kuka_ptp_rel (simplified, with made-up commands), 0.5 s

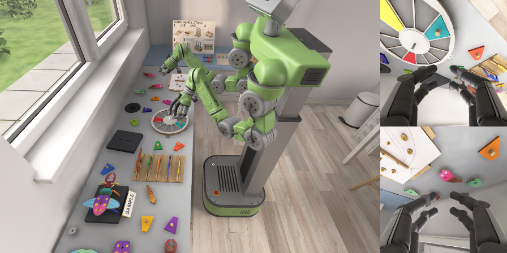R joints 27 -24 86 66 139 106 65, 530 -461 158, 51 -40 -77, 61 79 0, 24, tips 18 -20 147, 18 20 147, -18 20 147, -18 -20 147. L joints -49 -19 73 76 73 160 78, 433 -15 128, 47 25 -84, -49 87 -2, 25, tips 18 21 147, 18 -21 147, -18 -21 147, -18 20 146. Torso joints 573. Base. Camera 355 803 840, -1 -72 -70, -100 0 2

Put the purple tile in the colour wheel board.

R: PTP_REL {A1 0.09, A2 -0.07, A3 0.01, A4 0.08, A5 0.09, A6 -0.01, A7 -0.05}
L: PTP_REL {A1 22.67, A2 2.19, A3 -8.65, A4 11.98, A5 18.71, A6 -11.15, A7 -10.53}
L: GRIP(25.5)
